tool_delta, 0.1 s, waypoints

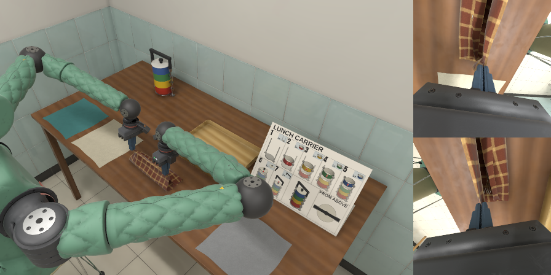R -183 1057 933, -10 99 -11, 65 15 75, 2. L -353 1060 1088, -10 99 -12, -65 -15 -75, 1. Base. Camera 1931, 0 68 74, 100 1 0

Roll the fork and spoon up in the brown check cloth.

R498535495505500500502 L502468495496500500502 B500500500
